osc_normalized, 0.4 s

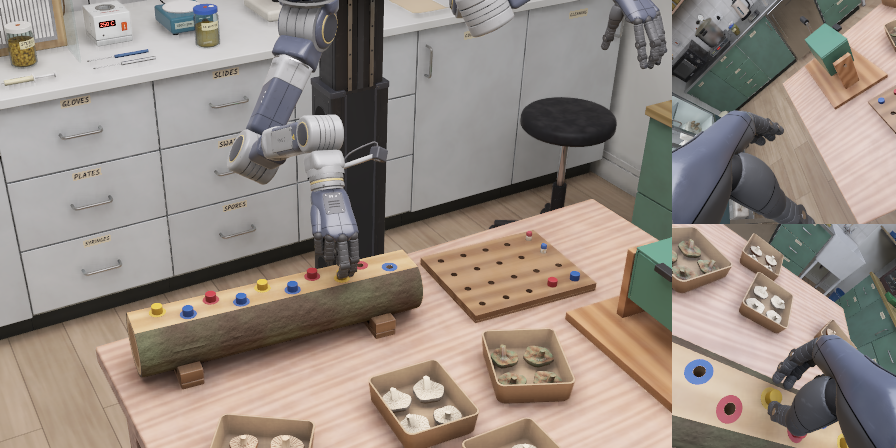R 555 -382 999, 0 0 -100, 97 -26 0, 21, tips 15 28 124, 24 63 126, 6 65 125, -10 42 58, -22 41 52. L 458 319 1237, 0 0 -100, -100 0 0, 96, tips 15 12 123, 21 -106 124, 4 -106 125, -13 -107 122, -28 -104 102. Base. Camera 1801 -1053 1915, -76 40 -51, 47 88 -1

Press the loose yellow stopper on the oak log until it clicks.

[0.097, -0.026, 0.004, 0.000, 0.000, 0.000, 0.52, 0.000, 0.000, 0.000, 0.000, 0.007, 0.000, 0.000, 0.006, 0.000, 0.005, -0.019, 0.027, 0.000, -0.009, 0.030, 0.000, 0.000, 0.000, 0.000, 0.000, 0.000, -1.00, 0.000, 0.000, 0.000, 0.000, 0.000, 0.000, 0.000, 0.000, 0.000, 0.000, 0.000, 0.000, 0.000, 0.000, 0.000, 0.000, 0.000, 0.000]
